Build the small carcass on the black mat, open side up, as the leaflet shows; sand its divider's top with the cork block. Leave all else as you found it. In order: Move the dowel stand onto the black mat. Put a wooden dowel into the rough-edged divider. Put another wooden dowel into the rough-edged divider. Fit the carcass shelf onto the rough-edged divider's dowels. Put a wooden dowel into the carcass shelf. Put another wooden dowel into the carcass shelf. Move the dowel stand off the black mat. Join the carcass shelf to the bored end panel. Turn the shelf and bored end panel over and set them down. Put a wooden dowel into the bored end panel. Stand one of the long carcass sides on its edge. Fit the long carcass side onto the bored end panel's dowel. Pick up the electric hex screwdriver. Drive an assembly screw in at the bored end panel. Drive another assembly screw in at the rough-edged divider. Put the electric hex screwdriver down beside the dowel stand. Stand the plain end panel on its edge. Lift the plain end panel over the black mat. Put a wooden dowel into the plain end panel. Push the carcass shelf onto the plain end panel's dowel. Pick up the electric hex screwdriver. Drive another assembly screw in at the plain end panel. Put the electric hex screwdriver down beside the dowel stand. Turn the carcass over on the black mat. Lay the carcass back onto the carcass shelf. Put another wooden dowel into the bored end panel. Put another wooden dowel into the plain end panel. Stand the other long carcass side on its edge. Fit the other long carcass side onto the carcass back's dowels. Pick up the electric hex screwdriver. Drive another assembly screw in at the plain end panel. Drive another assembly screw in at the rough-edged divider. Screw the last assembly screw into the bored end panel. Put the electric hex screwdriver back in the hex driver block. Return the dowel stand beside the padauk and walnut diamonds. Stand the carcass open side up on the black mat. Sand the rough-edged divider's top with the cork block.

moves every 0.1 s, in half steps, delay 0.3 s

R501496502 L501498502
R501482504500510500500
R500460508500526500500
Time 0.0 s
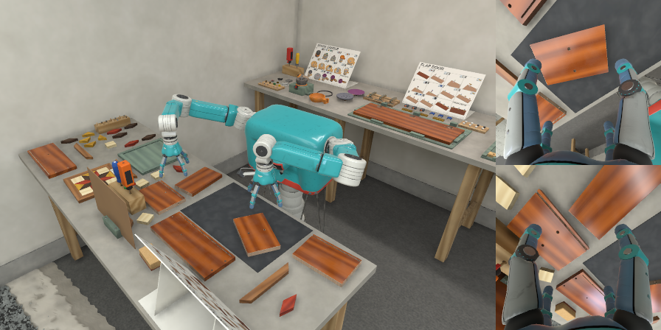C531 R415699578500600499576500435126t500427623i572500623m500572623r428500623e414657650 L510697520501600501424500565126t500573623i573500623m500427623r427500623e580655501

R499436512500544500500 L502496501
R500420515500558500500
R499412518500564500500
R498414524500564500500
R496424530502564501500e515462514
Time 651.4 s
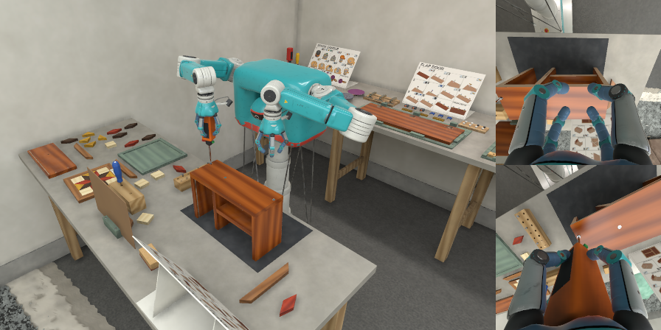C531 R458646558499600500457499410035t500476622i525500622m500524622r477500622e433604625 L517652529500600500600500499041t500527623i527500623m500472623r472500623e584618511

R500518500i456502464m497454457r544502464
R500518500t499533478i457502464m497454457r544502464
Rt499533478i457502464m497454457r544502464
R500518500t499533478i457502464m497454457r544502464
R502518501t499533478i457502464m497454457r544502464
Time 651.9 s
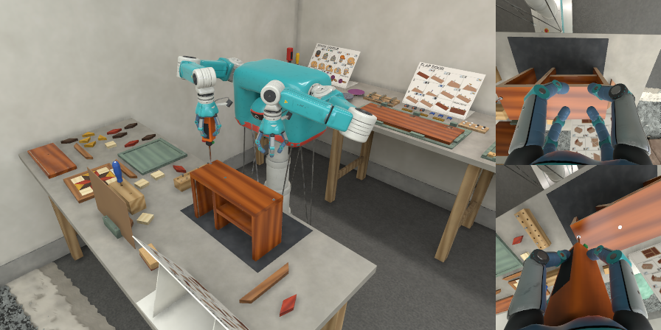C531 R458647558499600500457499410035t500476622i525500622m500524622r477500622e433604625 L517652529500600500600500499041t500527623i527500623m500472623r472500623e584618511

R502518501t499533478i457502464m497454457r544502464
R500518500t499533478i457502464m497454457r544502464
R500518500t499533478i457502465m496454458r544502465
Ri457502464m496454457r543502466
R500520500t500534476i455500462m500455461r543500463
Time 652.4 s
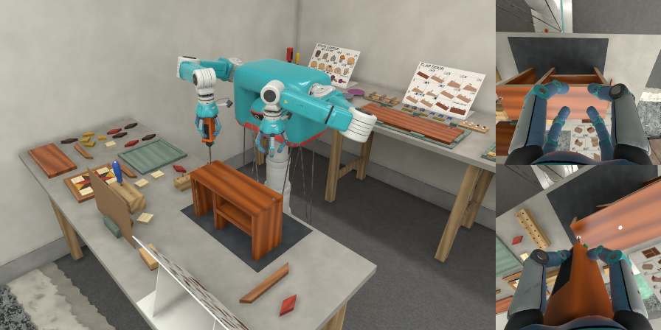C531 R458647558499600500458499409035t500476622i525500622m500524622r477500622e433605625 L517652529500600500600500499041t500527623i527500623m500472623r472500623e584618511

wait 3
R500518500
hold
hold
R500520500
hold
hold
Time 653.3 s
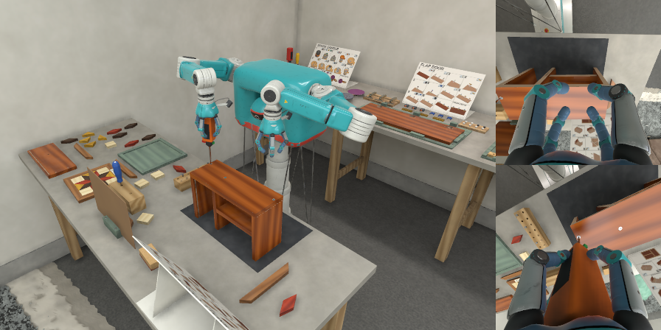C531 R458647559499600500458499409035t500476622i525500622m500524622r477500622e433605625 L517652529500600500600500499041t500527623i527500623m500472623r472500623e584618511

hold
R500518500
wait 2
R498514499501500496500
R498508499501490496500
R498504499501494498500
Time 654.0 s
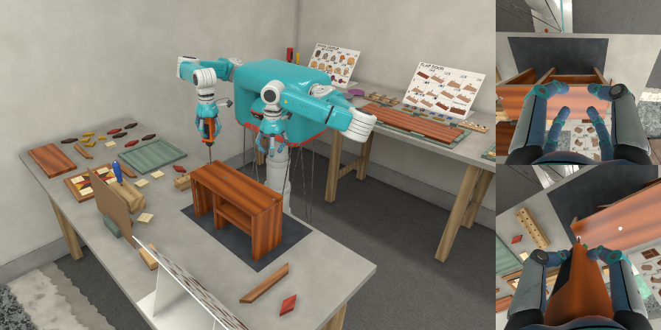C531 R458647559498600500458499409035t500476622i525500622m500524622r477500622e433605625 L517652529500600500600500499041t500527623i527500623m500472623r472500623e584618511

R500502500
hold
hold
R500500500501502498500
R500496500
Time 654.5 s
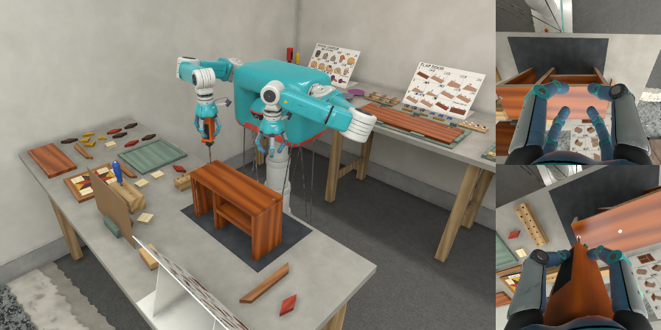C531 R457647558499600500465499406035t500476622i525500622m500524622r477500622e432605625 L516652529500600500600500499041t500527623i527500623m500472623r472500623e584618511

R502488501
R501480504
R494478523500510500500
R486494546500520500500
R474530568500530500500
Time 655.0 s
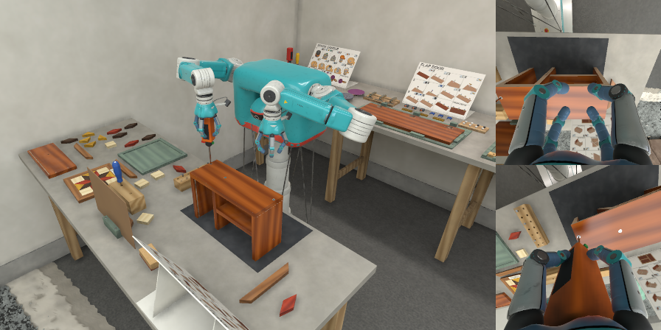C531 R457647558500600500465500406035t500476622i525500622m500524622r477500622e432605626 L516652529500600500600500499041t500527623i527500623m500472623r472500623e584618511

R466560584500536500500
R466574592500540500500e424530577
R467574595501540498500e434528580
R467574595502540499500
R465574594502540499500
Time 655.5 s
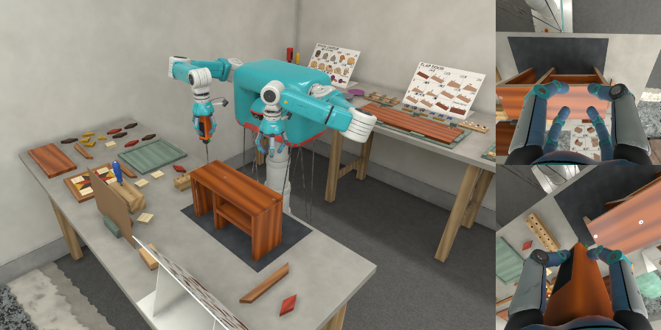C531 R450655574500600500443500418035t500476622i525500622m500524622r477500622e416609641 L516652529500600500600500499041t500527623i527500623m500472623r472500623e584618511

R466574592501538498500
R468572591500538500500
R473560580502534501500
R480544561502526501500
R490522532
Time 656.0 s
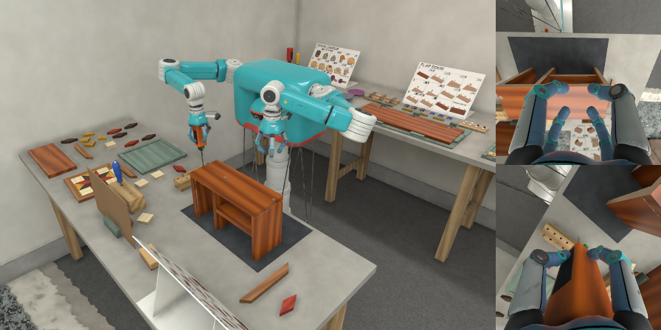C531 R441677600501600500416501445035t500476622i525500622m500524622r477500622e402619664 L516652529500600500600500499041t500527623i527500623m500472623r472500623e584618511

R497504510500504500500
hold
hold
R504504509
R506514516
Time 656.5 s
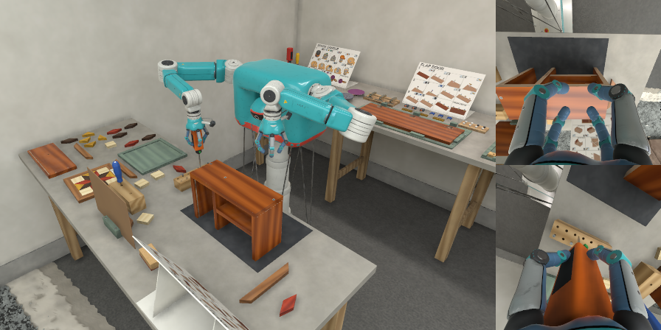C531 R437685610501600500409501459035t500476622i525500622m500524622r477500622e400622672 L516652529500600500600500499041t500527623i527500623m500472623r472500623e584618511

R508520517499500502500
R507522514
R504520509
R501514502
R502504501
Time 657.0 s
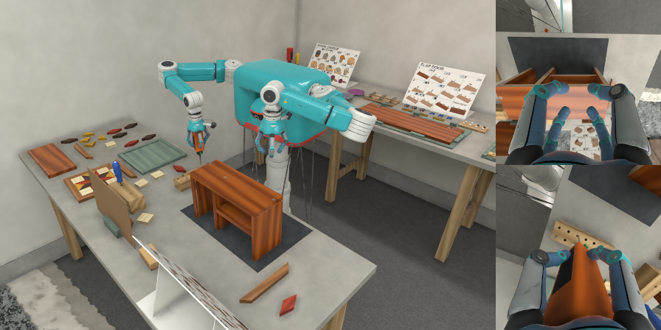C531 R438690613501600500409501459035t500476622i525500622m500524622r477500622e399625674 L516652529500600500600500499041t500527623i527500623m500472623r472500623e584618511

R502498501
hold
hold
R501498502
R501502502
R502506501
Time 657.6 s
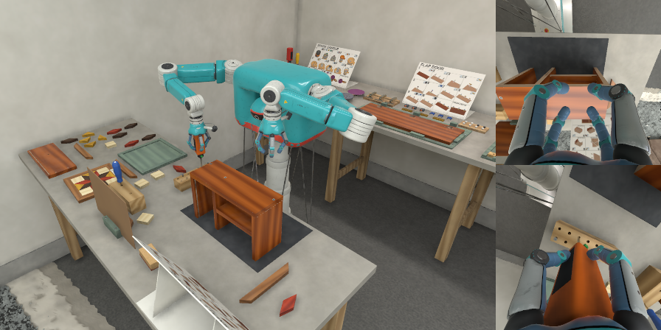C531 R438693613500600500409500459035t500476622i525500622m500524622r477500622e399626673 L516652529500600500600500499041t500527623i527500623m500472623r472500623e584618511

R502508501
R502506501
R501506502
R501506502
R501508502e501502498
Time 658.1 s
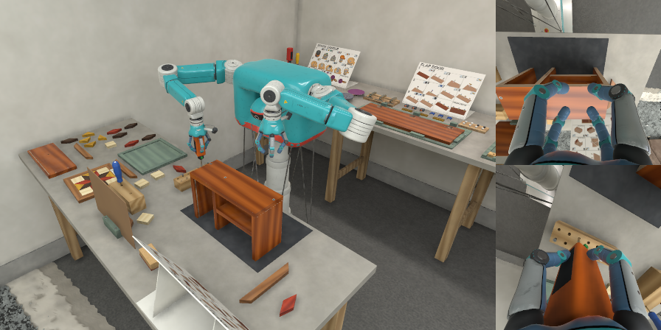C531 R438695613501600500409501459035t500476622i525500622m500524622r477500622e399628673 L516652529500600500600500499041t500527623i527500623m500472623r472500623e584618511

R500504500e501500498
Re501498498
R501496502
hold
hold
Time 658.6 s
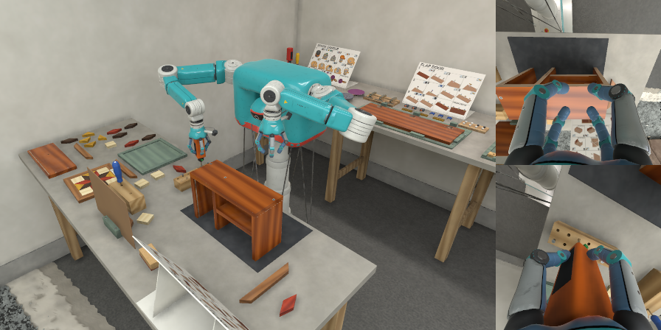C531 R438698613500600500409500459035t500476622i525500622m500524622r477500622e399628673 L516652529500600500600500499041t500527623i527500623m500472623r472500623e584618511

R502512501499500502500
R502526501
R501520502
hold
hold
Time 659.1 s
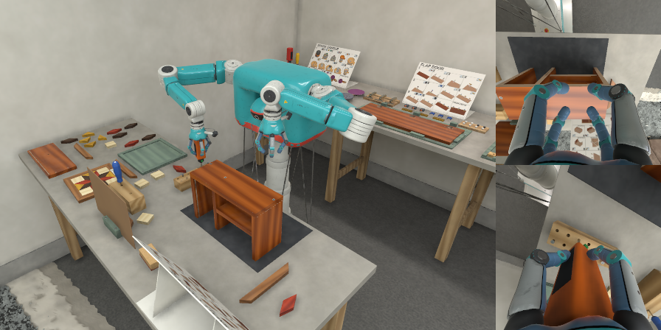C531 R438701614500600500409500459035t500476622i525500622m500524622r477500622e399630672 L516652529500600500600500499041t500527623i527500623m500472623r472500623e584618511

hold
hold
hold
hold
hold
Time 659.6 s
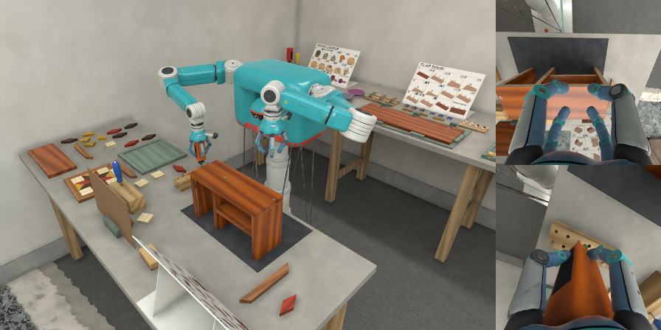C531 R438701613500600500409500459035t500476622i525500622m500524622r477500622e399630673 L517652529500600500600500499041t500527623i527500623m500472623r472500623e584619511

R499498502
Rt500527484i462500475m500462474r536500475
R501498502t500510496i485500494m500485494r514500494
Rt500499500i501500500m500501500r499500500
Rt500498500i502500500m500502500r498500500
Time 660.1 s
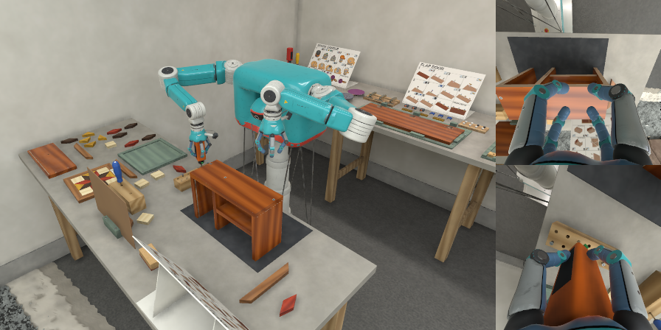C531 R438701613500600500409500459035t500476622i525500622m500524622r477500622e399630673 L516652529500600500600500499041t500527623i527500623m500472623r472500623e584619511

Rt500497500i502500500m500502500r498500500
Rt500497500i503500500m500503500r497500500
Rt500490500i509500500m500510500r489500500
Rt500492500i508500500
hold
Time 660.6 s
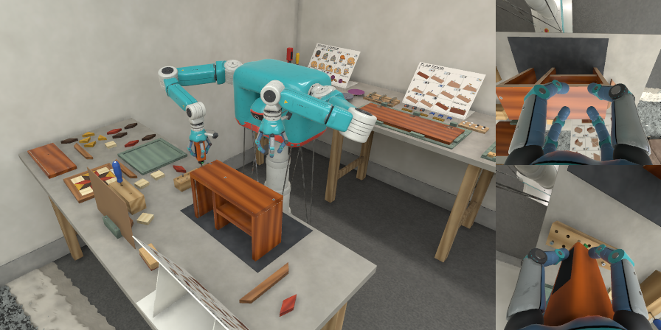C531 R438701614500600500409500459042t500472623i529500623m500528623r474500623e399630673 L516652529500600500600500499041t500527623i527500623m500472623r472500623e584618511

Ri502500500m500503500
hold
hold
hold
hold
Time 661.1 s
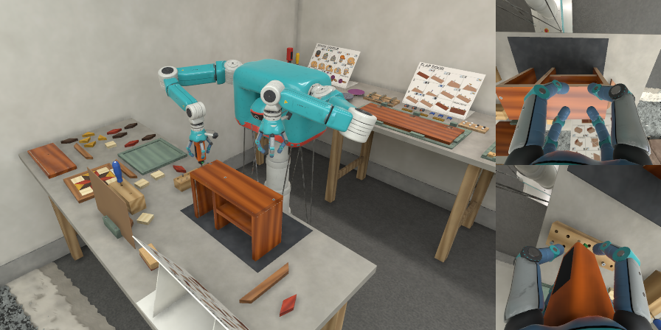C531 R438701614500600500409500459059t500464623i536500623m500536623r463500623e399630673 L516652529500600500600500499041t500527623i527500623m500472623r472500623e584619511

hold
hold
hold
hold
hold
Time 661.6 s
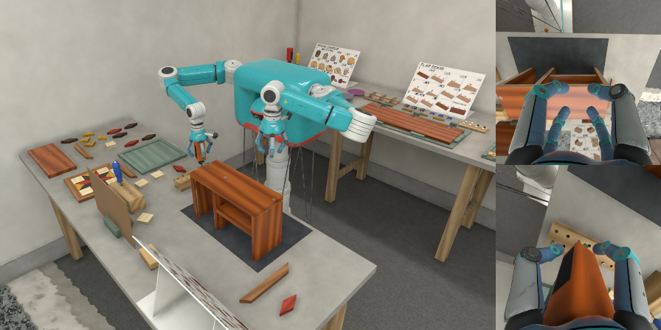C531 R438701614500600500409500459059t500464623i536500623m500536623r463500623e399630673 L516652529500600500600500499041t500527623i527500623m500472623r472500623e584619511

hold
hold
hold
hold
hold
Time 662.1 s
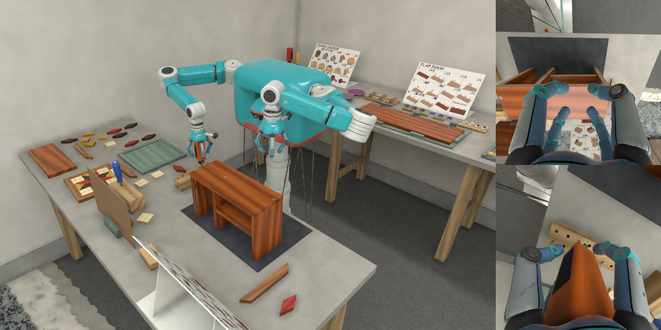C531 R438701614500600500409500459059t500464623i536500623m500536623r463500623e399630673 L516652529500600500600500499041t500527623i527500623m500472623r472500623e584619511

hold
hold
hold
hold
hold
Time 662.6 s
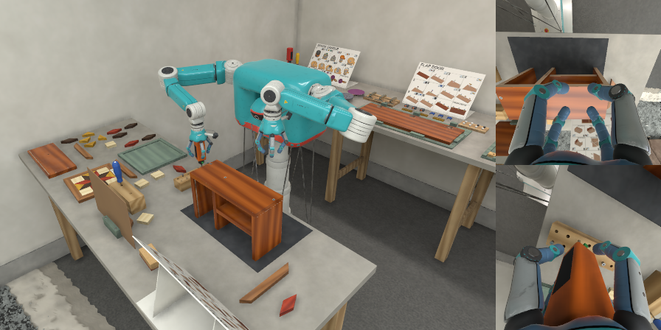C531 R438701614500600500409500459059t500464623i536500623m500536623r463500623e399630673 L516652529500600500600500499041t500527623i527500623m500472623r472500623e584619511

hold
hold
hold
hold
hold
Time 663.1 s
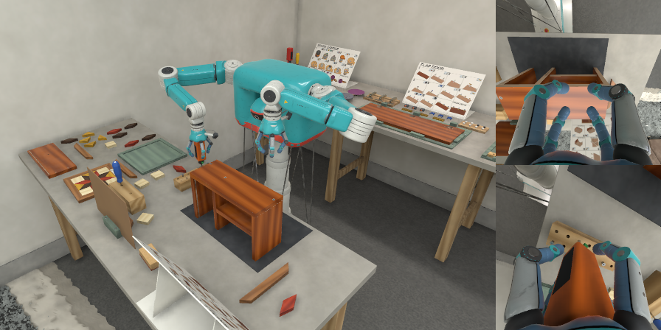C531 R438701614500600500409500459059t500464623i536500623m500536623r463500623e399630673 L516652529500600500600500499041t500527623i527500623m500472623r472500623e584619511

hold
hold
hold
hold
hold
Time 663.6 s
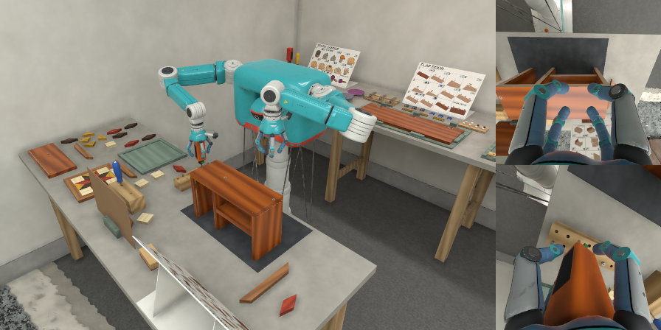C531 R438701614500600500409500459059t500464623i536500623m500536623r463500623e399630673 L516652529500600500600500499041t500527623i527500623m500472623r472500623e584619511

R500488500
R500474500
R502456501
R501440502
R499416502
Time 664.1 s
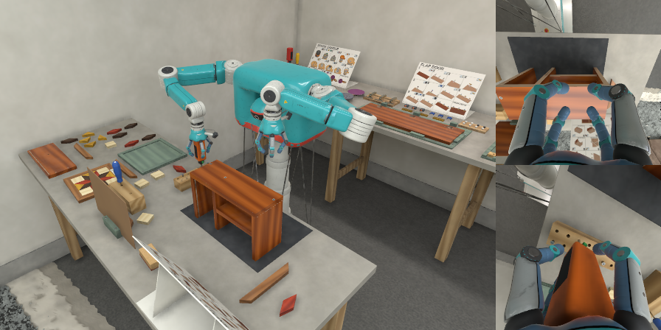C531 R438699613500600500409500459059t500464623i536500623m500536623r463500623e399629673 L516652529500600500600500499041t500527623i527500623m500472623r472500623e584619511

R495398503
R480392511
R464396520e505436545
R452400527e507442553
R447408530
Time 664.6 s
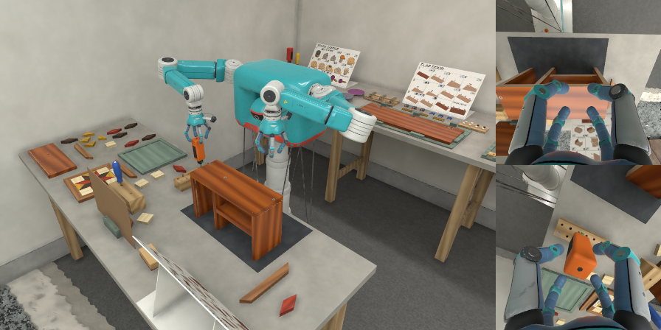C531 R436676615500600500409499459059t500464623i536500623m500536623r463500623e400616677 L516652529500600500600500499041t500527623i527500623m500472623r472500623e584618511

R452422527
R464442520
R480466511
hold
hold
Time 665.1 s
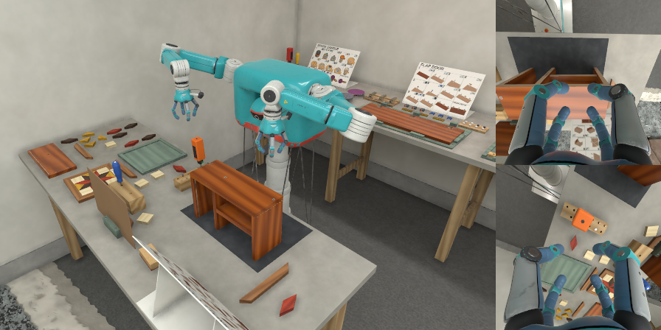C531 R423653621500600500409500459059t500464623i536500623m500536623r463500623e401605690 L516652529500600500600500499041t500527623i527500623m500472623r472500623e584618511

hold
B500500502
B500500510
B500500522
R502496501 B500500534
B500502543
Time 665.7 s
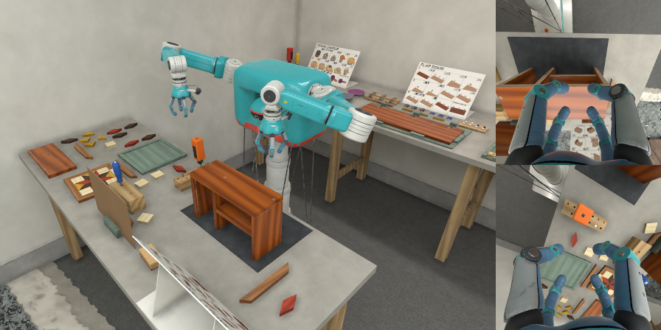C531 R422652621500600500409500458059t500464623i536500623m500536623r463500623e401605690 L517652529500600500600500500041t500527623i527500623m500472623r472500623e585618511

R502498499 L504498501 B500503551
B500504559
B500506566
R502498501500498500500 L502498501 B500508571
B500510573
